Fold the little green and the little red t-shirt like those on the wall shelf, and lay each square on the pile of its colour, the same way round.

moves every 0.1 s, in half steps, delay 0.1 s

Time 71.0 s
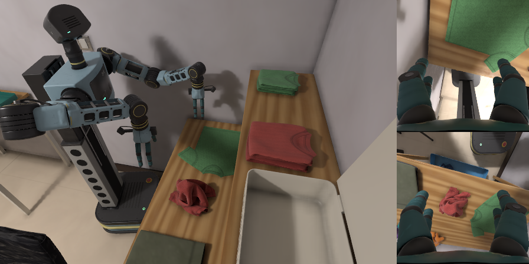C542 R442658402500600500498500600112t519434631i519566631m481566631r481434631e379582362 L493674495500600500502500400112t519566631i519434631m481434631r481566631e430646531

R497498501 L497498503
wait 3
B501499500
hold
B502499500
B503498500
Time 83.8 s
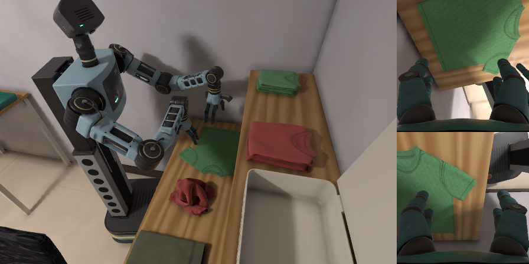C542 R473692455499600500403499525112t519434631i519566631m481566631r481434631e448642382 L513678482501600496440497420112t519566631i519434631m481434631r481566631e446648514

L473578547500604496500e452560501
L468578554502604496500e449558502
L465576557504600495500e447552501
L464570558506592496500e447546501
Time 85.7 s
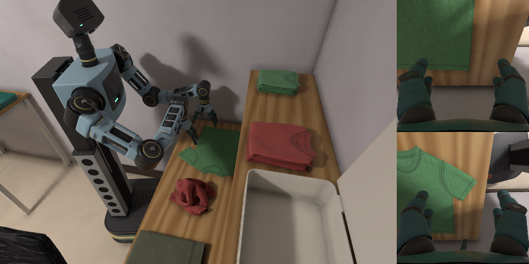C542 R473692455499600500403499525112t519434631i519566631m481566631r481434631e448642382 L500703502500600500403500525112t519566631i519434631m481434631r481566631e426666515

hold
R498500499t500504500i500495500m500495500r500505500 Lt500495500i500505500m500505500r500495500
R498502499t500512500i500488500m500488500r500512500 Lt500488500i500512500m500512500r500488500
R498506499t500512500i500488500m500488500 L500502500t500488500i500512500m500512500r500488500
R498508499t500511500i500489500m500489500r500511500 L499504502t500489500i500511500m500511500r500489500
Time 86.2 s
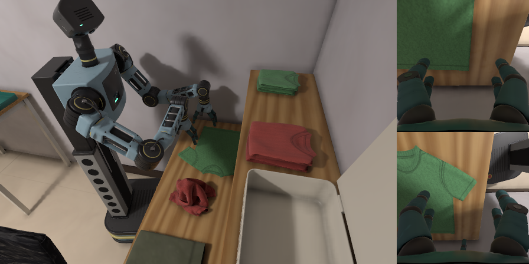C542 R473692455499600500403499525100t519442632i519558632m481558632r481442632e448642382 L500703502500600500403500525100t519558631i519441631m481441631r481559631e426666515

R497512501t500511500i500489500m500489500r500511500 L499506502t500489500i500511500m500511500r500489500
R499514502t500511500i500489500m500489500r500511500 L499508502t500489500i500511500m500511500r500489500
R500518500t500511500i500489500m500489500r500511500 L499510502t500489500i500511500m500511500r500489500
R500520500t500511500i500489500m500489500r500511500 L499510502t500489500i500511500m500511500r500489500
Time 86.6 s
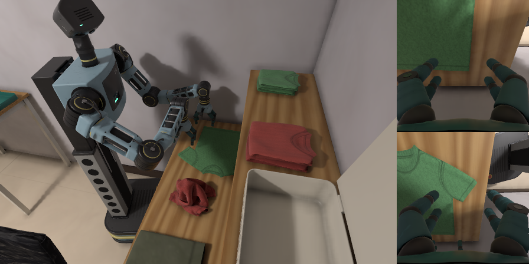C542 R473695455499600500403499525073t519456631i519546632m481546632r481454632e448643383 L500705502500600500403500525073t519544631i519454631m481454631r481546631e426666515

R498524499t500511500i500489500m500489500r500511500 L500510504t500489500i500511500m500511500r500489500
R498526499t500512500i500489500m500489500r500511500 L500512504t500488500i500511500m500511500r500489500
R498526499t500505500i500489500m500489500r500511500 L500514504t500495500i500512500m500512500r500488500
R500528500t500506499i500495499m500495499r500505499 L500514504t500494500i500505500m500505500r500495500
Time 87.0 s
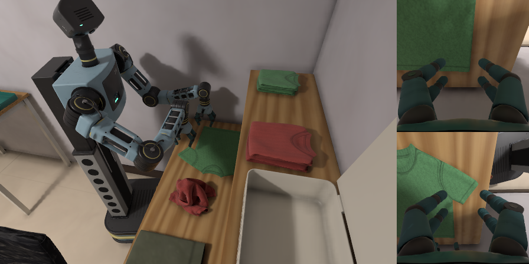C542 R473699455499600500403499524047t519470632i519533632m481533632r481467632e447644383 L501707503500600500403500525047t519530631i519467632m481467632r481533632e426666515

R500528500i500494499m500494499r500506499 L501514503i500506500m500506500r500494500
R500528500t500508499i500490498m500490498r500510498 L501514503t500492499i500510498m500510498r500490498
R500528500t500501500i500497500m500497500r500503500 L500516504t500498499i500502499m500502499r500498499
R500530500t500507499i500489498m500489498r500511498 L500516504t500501500i500500499m500500499r500500499
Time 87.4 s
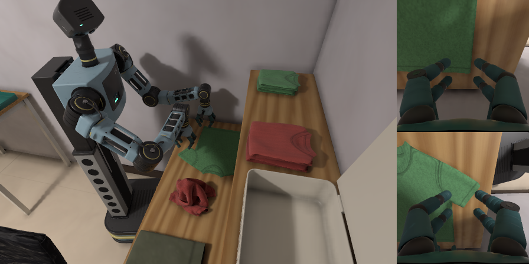C542 R473704455499600500403499525032t519476631i519524630m481524630r481476630e446646383 L501710503500600500403500525032t519524631i519476631m481476631r481524631e426666515

R500530500t500498501i500503501m500503501r500498501 L500516504i500498500m500498500r500502500
R498528499 L500514504
R498528499 L499514502
R498526499t500498500 L499512502
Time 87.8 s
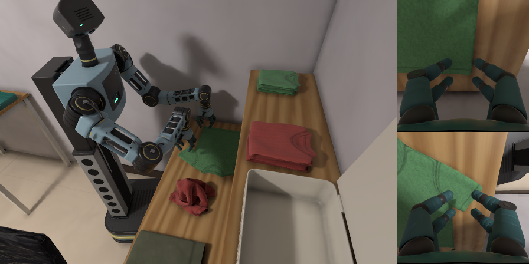C542 R474709455499600500403499524033t519475631i519524631m481524631r481476631e445647384 L502712504500600500403500525035t519526631i519474631m481474631r481526631e426666516

R500526500i500501500m500501500 L499512502
R500522500r500499500 L500512504
R500520500 L500510504
R500518500 L501510503
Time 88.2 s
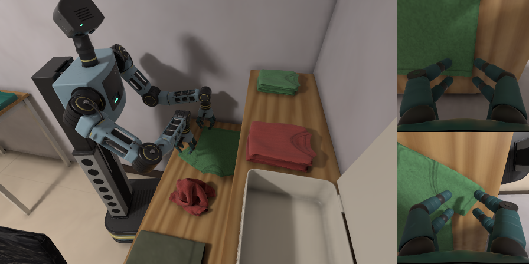C542 R474713455499600500403499525036t519474631i519526631m481526631r481474631e445648385 L502715505500600500403500525035t519526631i519474631m481474631r481526631e426666516

R497516501 L499508502
R497512501 L499506502
R498508499
R498506499
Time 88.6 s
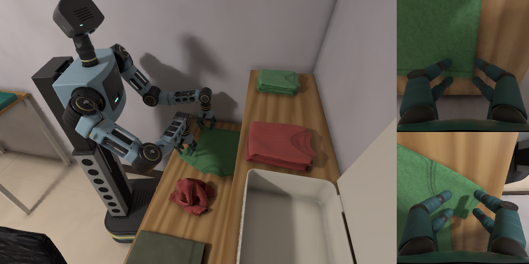C542 R474716455499600500403499524036t519474631i519526631m481526631r481474631e444649385 L502716505500600500403500525035t519526631i519474631m481474631r481526631e426666516

L498500499
hold
hold
hold
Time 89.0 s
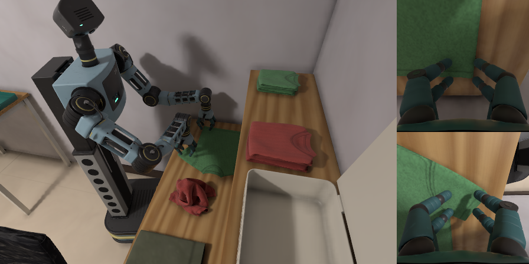C542 R474717455499600500403499525036t519474631i519526631m481526631r481474631e444649385 L502717505500600500403500525035t519526631i519474631m481474631r481526631e426666516

R500502500 L497502501
R500506500 L497506501
R498510499 L497512501
R497514501 L498514499
R497516501 L498514499
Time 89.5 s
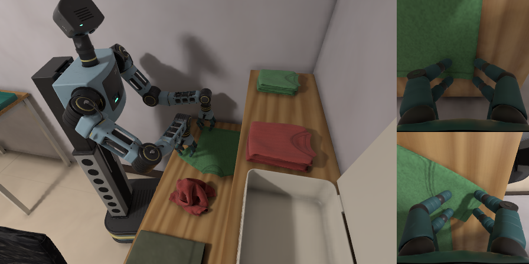C542 R474718455499600500403499525036t519474631i519526631m481526631r481474631e444650386 L502718505500600500403500525035t519526631i519474631m481474631r481526631e426666516

R498514499 L498512499
R498510499 L497512501
R498508499 L497508501
L497506501
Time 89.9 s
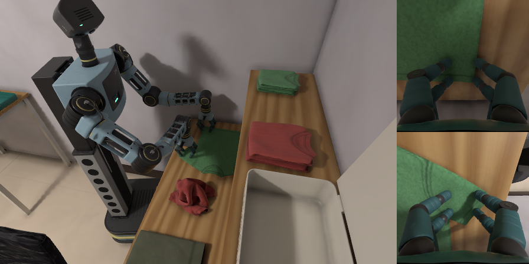C542 R474720455499600500403499525036t519474631i519526631m481526631r481474631e444650386 L502721505500600500403500525035t519526631i519474631m481474631r481526631e426666516

hold
R498502499
Lm500499501
Li500499501
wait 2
R500502500t500505500i500495500m500495500r500505500 L500502500t500495500i500505500m500505500r500496501
R503500499 L503502499
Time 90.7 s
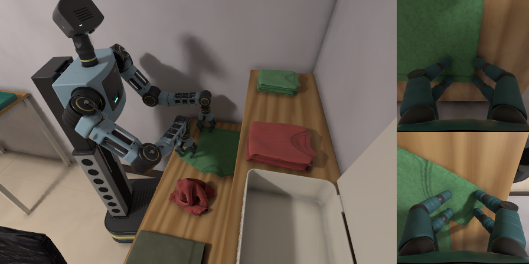C542 R474721455500600500403500524036t519474631i519526631m481526631r481474631e444651386 L502721505500600500403500525036t519526631i519474631m481474631r481526631e426666516

Rt500505500i500495500m500495500r500505500 L503502499t500495500i500505500m500505500r500496500
R503502499t500505500i500495500m500495500r500505500 L503502499t500494500i500505500m500505500r500495500
R503502499t500505500i500495500m500495500r500505500 L503500499t500495500i500505500m500505500r500494500
R503502499t500505500i500495500m500495500r500505500 L503500499t500494500i500505500m500505500
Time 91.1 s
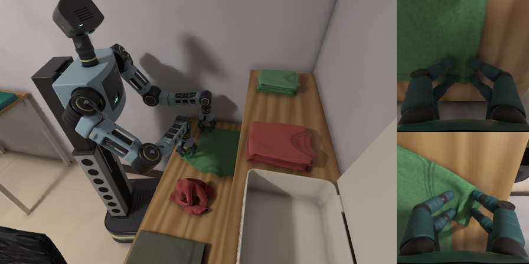C542 R475721455500600500403500524023t519480631i519520631m481520631r481480631e444650386 L503721505500600500403500525023t519519631i519480631m481480631r481520631e427666516

R503502499t500505500i500495500m500495500r500505500 L503502499t500494500i500505500m500505500r500495500
R505502498t500505500i500495500m500495500r500505500 L503502499t500494500i500505500m500505500r500495500
Rt500505500i500495500m500495500r500505500 L503502499t500494500i500505500m500505500r500495500
R503502499t500505500i500495500m500495500r500505500 L503500499t500494500i500505500m500505500r500495500
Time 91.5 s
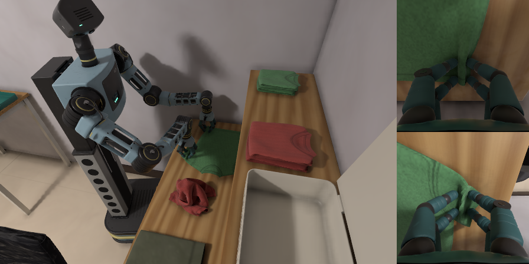C542 R475721454500600500403500524012t519486631i519515631m481515631r481485631e444650386 L504721505500600500403500525010t519512631i519485631m481485631r481514631e428665516

R503502499t500505500i500495500m500495500r500505500 L503500499t500494500i500505500m500505500r500495500
R503502499t500505500i500495500m500495500r500505500 L503502499t500494500i500505500m500505500r500495500
R504502500t500505500i500495500m500495500r500505500 L503502499t500494499i500505500m500505500r500494500
R503502499t500505500i500494500m500495500r500505500 L503502499t500493499i500506500m500505500r500494500
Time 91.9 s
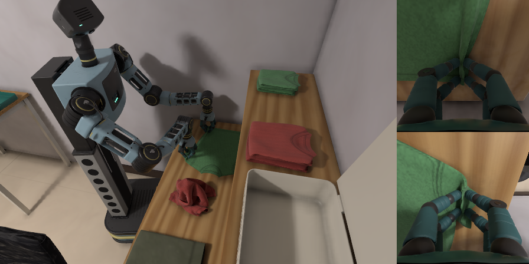C542 R476721454500600500403499524002t519492631i519510631m481509631r481490631e444650387 L504721504500600500403500525002t519506632i519489631m481490631r481509631e428665516

R503502499t500506500i500494500m500495500r500506500 L503502499t500497499i500504500m500506500r500494500
Rt500503499i500498499m500494499r500506499 Li500501499m500506499r500493499
Rt500502499m500493499r500508499 Lm500508499r500496499
Rt500509496i500487495m500489495r500511495 Lt500490495i500511495m500511495r500488494
